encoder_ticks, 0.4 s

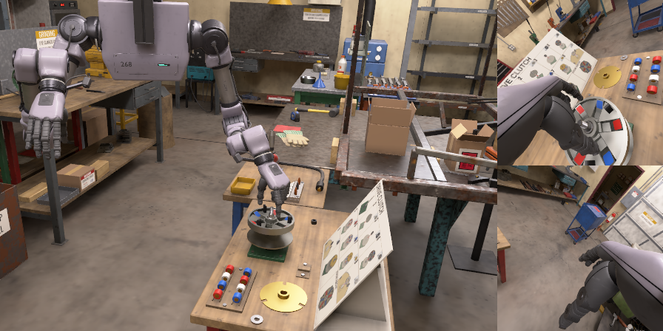R joints 24 16 127 -163 112 -169, 476 -198 399, 0 0 -100, 100 0 0, 96, tips 15 -12 123, 26 105 124, 5 106 125, -16 106 122, -40 102 103. L joints -15 16 115 -7 -70 40, 390 388 164, 0 0 -100, -86 -51 0, 56, tips 15 4 124, 25 -92 126, 5 -43 74, -11 -40 66, -27 -38 59. Torso joints 620. Base. Camera 1601 122 778, -92 14 -36, 14 99 4
2319,2235,3493,197,3325,121,96,15,-12,123,26,105,124,5,106,125,-16,106,122,-40,102,103,1875,2230,3360,1964,1251,2501,56,15,4,124,25,-92,126,5,-43,74,-11,-40,66,-27,-38,59,620,0,0,2048

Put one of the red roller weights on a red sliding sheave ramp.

2320,2235,3492,197,3325,121,96,15,-12,123,26,105,124,5,106,125,-16,106,122,-40,102,103,2003,2167,3288,2026,1253,2287,34,15,-14,125,23,-79,126,5,-43,74,-11,-40,66,-27,-38,59,619,0,0,2048
